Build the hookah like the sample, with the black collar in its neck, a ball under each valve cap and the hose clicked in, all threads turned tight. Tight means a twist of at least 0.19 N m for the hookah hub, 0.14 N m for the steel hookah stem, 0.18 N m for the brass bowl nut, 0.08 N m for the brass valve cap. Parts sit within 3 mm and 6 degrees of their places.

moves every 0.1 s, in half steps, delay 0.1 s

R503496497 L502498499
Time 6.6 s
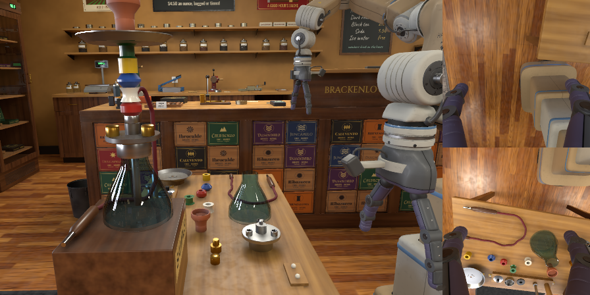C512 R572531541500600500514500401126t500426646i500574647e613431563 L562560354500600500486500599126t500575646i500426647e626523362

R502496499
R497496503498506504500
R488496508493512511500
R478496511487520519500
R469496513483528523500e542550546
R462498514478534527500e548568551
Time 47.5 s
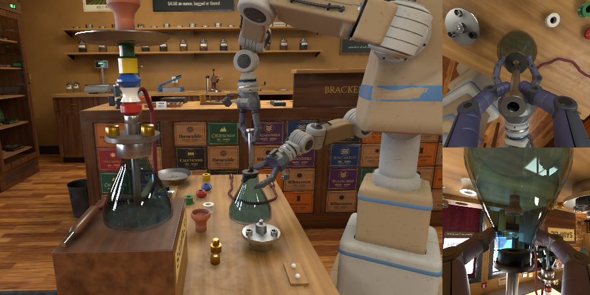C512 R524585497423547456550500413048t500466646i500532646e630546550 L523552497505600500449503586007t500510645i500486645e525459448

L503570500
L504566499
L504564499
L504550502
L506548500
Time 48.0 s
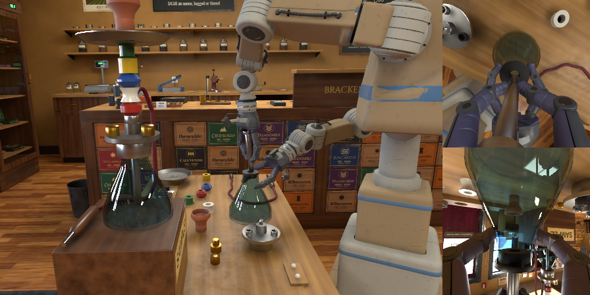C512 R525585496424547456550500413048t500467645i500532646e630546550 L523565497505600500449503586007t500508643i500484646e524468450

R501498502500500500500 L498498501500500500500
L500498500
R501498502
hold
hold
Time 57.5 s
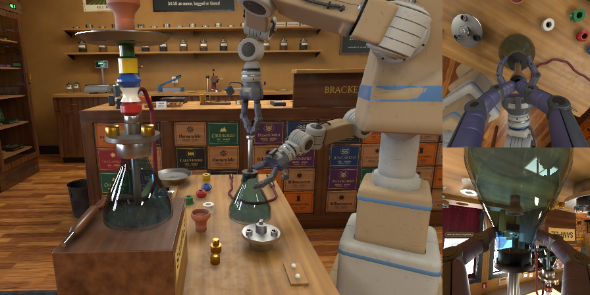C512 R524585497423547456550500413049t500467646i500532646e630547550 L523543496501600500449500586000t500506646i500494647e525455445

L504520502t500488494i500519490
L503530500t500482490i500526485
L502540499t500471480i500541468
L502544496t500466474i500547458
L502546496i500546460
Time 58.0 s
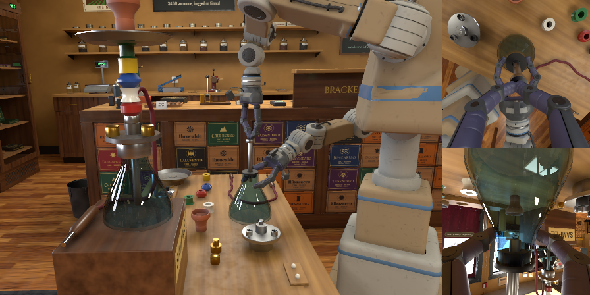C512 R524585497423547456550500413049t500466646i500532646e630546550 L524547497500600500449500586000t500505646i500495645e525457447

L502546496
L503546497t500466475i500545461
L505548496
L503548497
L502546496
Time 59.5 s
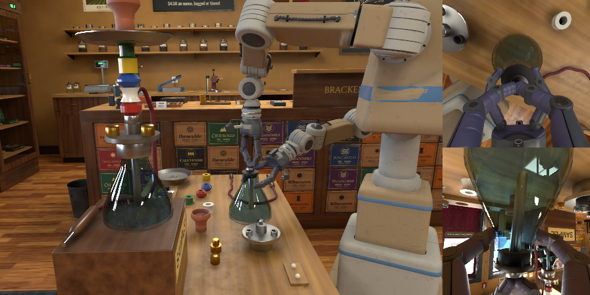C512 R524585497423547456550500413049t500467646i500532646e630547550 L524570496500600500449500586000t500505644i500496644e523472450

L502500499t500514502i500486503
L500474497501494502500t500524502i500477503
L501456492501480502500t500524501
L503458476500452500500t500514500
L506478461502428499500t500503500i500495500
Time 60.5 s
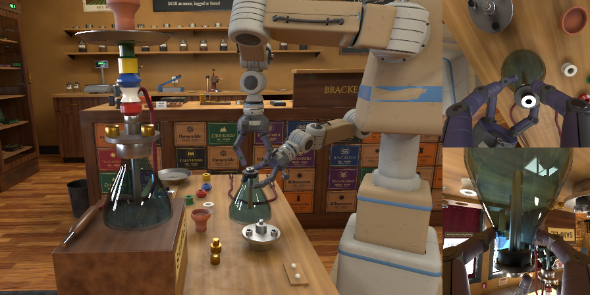C512 R524585497423547456550500413048t500467646i500532646e630546550 L524566481500600501402500519038t500528646i500473647e517473432

L508540423499414498500
L506542421499414498500
L505542422498414501500
L506540427498418501500
L507536434500428500500
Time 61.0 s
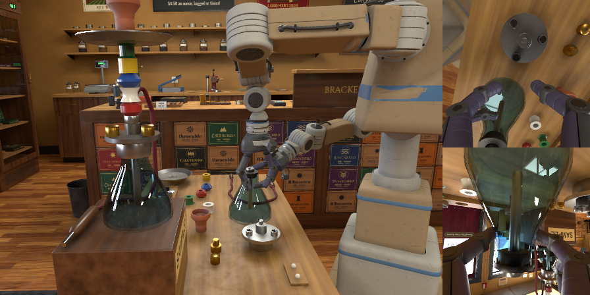C512 R524585497423547456550500413049t500466646i500532646e630546550 L525578461500600500417500444038t500528646i500473647e516483414

L504528449500444500500e506518458
L504518465498460501500
L503506485
L503500495500494500500
L503498500
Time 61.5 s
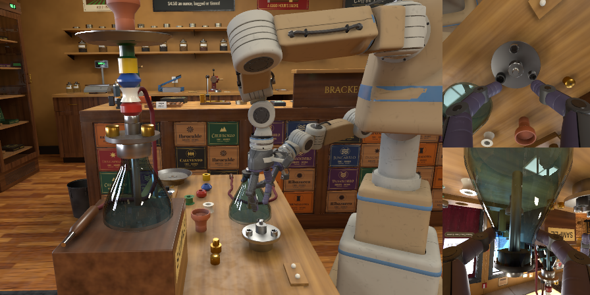C512 R524585497423547456550500413048t500466646i500532646e630546550 L526583451500600500443500418038t500528646i500473647e517486407

hold
hold
hold
L503496503
hold
hold
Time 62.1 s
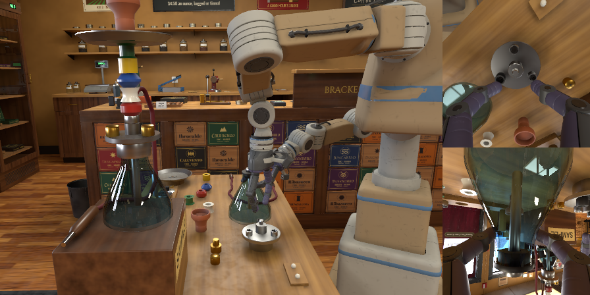C512 R524585497423547456550500413048t500466646i500532646e630546550 L526583451500600500443500418038t500528646i500473647e517486407

hold
R503500497 L503522500
L504546499500498500500
R504502499 L506556498
L504552499500498500500
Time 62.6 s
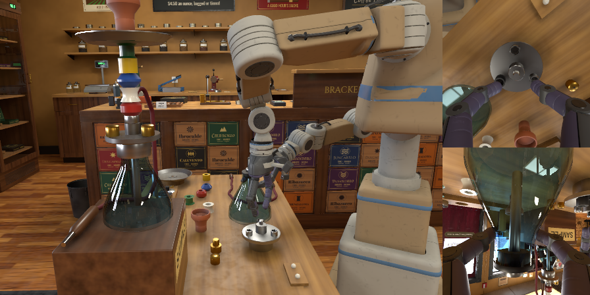C512 R524585497423547456550500413049t500466646i500532646e630546550 L526590451501600500444500417038t500528646i500473647e517491408

L504544499
L504532499
L503516500
hold
hold
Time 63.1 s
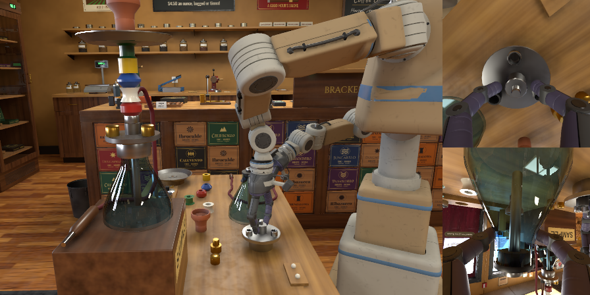C512 R524585497423546456550500413049t500466646i500532646e630547550 L526599451501600500444500417038t500528646i500473647e518496409

hold
L504496499t500488500i500512500
hold
Lt500488500i500512500
Lt500494497i500510496
Lt500480490i500530484
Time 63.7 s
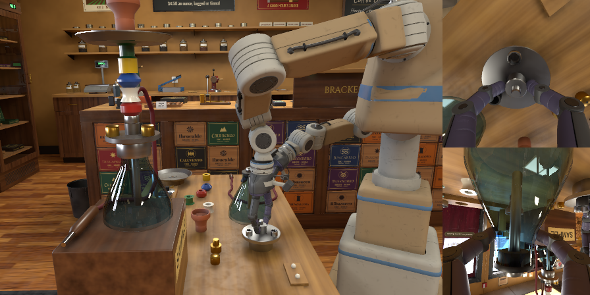C512 R524585497423546456550500413049t500466646i500532646e630546550 L527599451500600500444500417025t500521647i500479648e518496409

Lt500468480i500546469
Lt500465479i500548466
Lt500463479i500549466
Lt500469484i500544473
R503502500 L501490502t500475488i500537480
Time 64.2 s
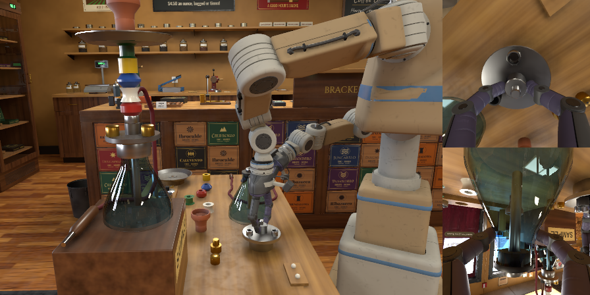C512 R524585497423546456550500413049t500466646i500532646e630547550 L527599451501600500444500417022t500519645i500480646e518496409

L501468504t500481492i500529486
L499438511t500483494i500526489
L492410528t500481492i500529487e489444515
L485388544500502500500t500477490i500534483e488430526
L480384559t500473487i500538479e491432542
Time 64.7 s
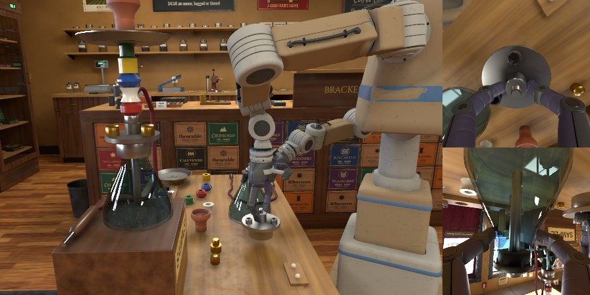C512 R524585497423546456550500413049t500466646i500532646e630547550 L525586454500600500444500417023t500520646i500480646e516486411

Re496496498 L479386571t500469484i500542474e494422558
L479396581499502498500t500467481i500546470e501412572
L479404589t500464479i500550465e512412585
L478416603500500500500e518434592
L480432612500498500500e523460598
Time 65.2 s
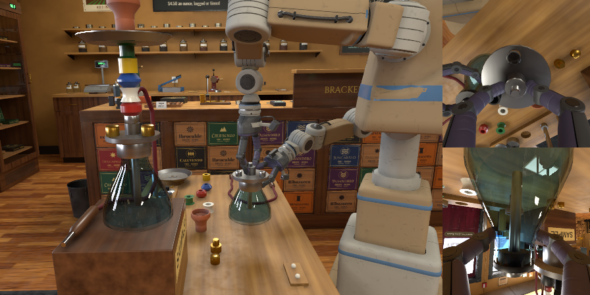C512 R524585497423546456550500413049t500466646i500532646e630547550 L519560474501600500443500418022t500519645i500480646e518466429

L484452616501496502500e531476607
L487470611501494502500e541480610
L492492583500496503500e537494587
L494504555e526506559
L498506523501498502500e512510529
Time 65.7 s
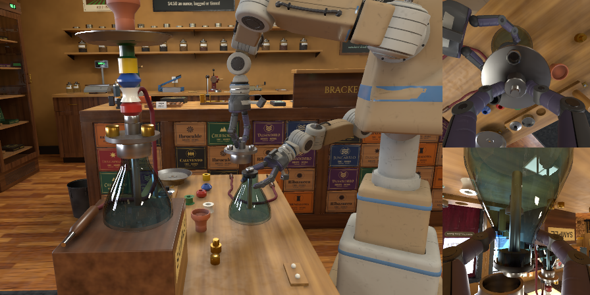C512 R524585497423546456550500413049t500466646i500532646e630547550 L515552501501600499445500416022t500519645i500480646e526463453

L501500504e503506510
Le500500500
hold
hold
L517496489
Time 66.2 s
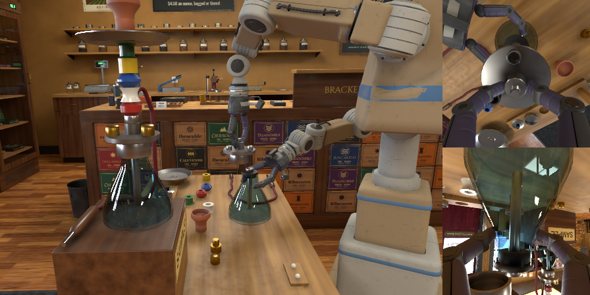C512 R524585497423546456550500413049t500466646i500532646e630546550 L515553502500600500446500416022t500519645i500480646e526463453

L532500478
L535502473
L532504476500500497500
L523502483
L516502491
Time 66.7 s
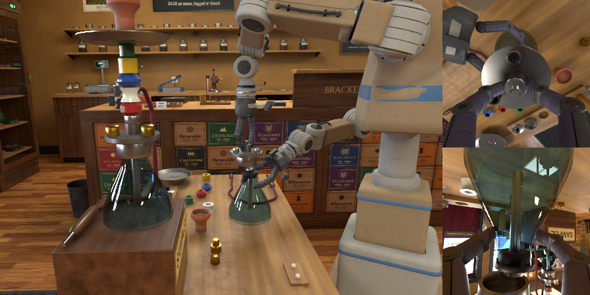C512 R524585497423546456550500413049t500466646i500532646e630546550 L521555497501600500446501416022t500519645i500480646e524463448

L509504495
L504510499
L502512499
L503514500
L502514499
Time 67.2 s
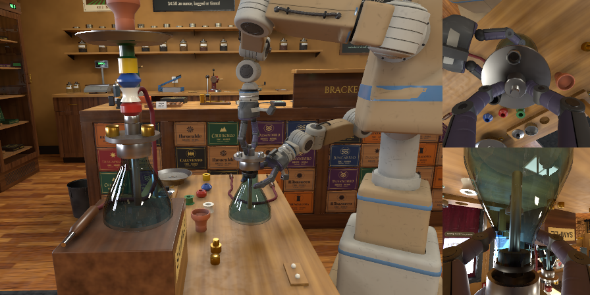C512 R524585497423546456550500413049t500466646i500532646e630546550 L522558497501600500446501416022t500519645i500480646e523466448

L502514499
L502514499
L504514499
L504508499
hold
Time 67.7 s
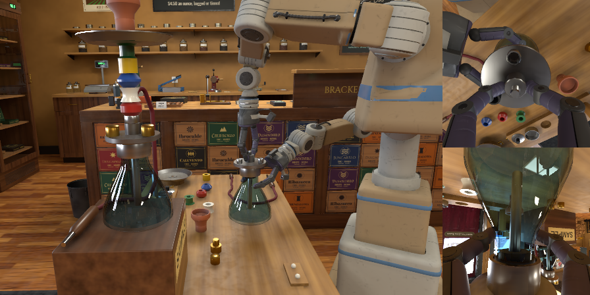C512 R524585497423546456550500413049t500466646i500532646e630546550 L523563496502600500446501416022t500519645i500480646e523469448

hold
L501500502500530500500
L501500502500562500500
L503500503500590500500e511482517
L504500502498610501500
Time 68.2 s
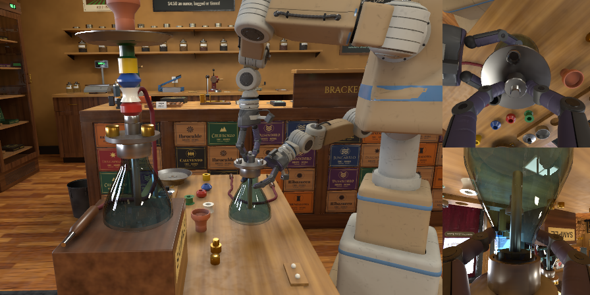C512 R524585497423546456550500413049t500466646i500532646e630546550 L523563497502600500425501434022t500519645i500480646e524467450

L504500502498620501500
L504500502500624500500
L506500500500624500500
L506500500500624500500e509488511
L506500498500626500500e504502507
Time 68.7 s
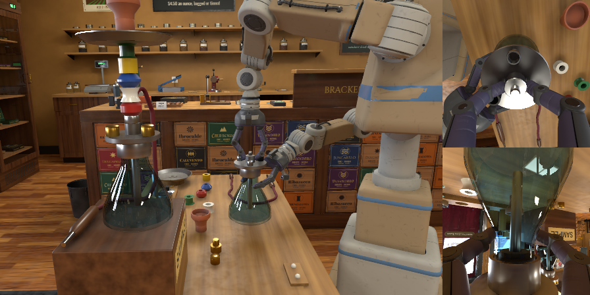C512 R524585497423546456550500413049t500466646i500532646e630546550 L523563497500600498405501532022t500519645i500480646e527461453

L506500498500624500500e498508501
L505500496501624502500
L505500496501624502500e499502498
L505500496498622501500
L503500495498622501500e497504497
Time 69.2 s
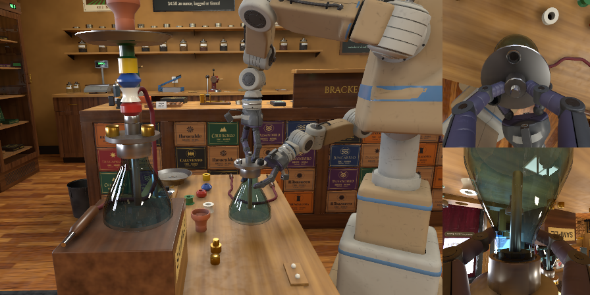C512 R524585497423546456550500413049t500466646i500532646e630546550 L524563497498600499485501599022t500519645i500480646e527461452

L502500496500624500500
L500500494500622500500e495506494
L500500494500622500500e494510492
L499500496500620500500
L499500496498616501500
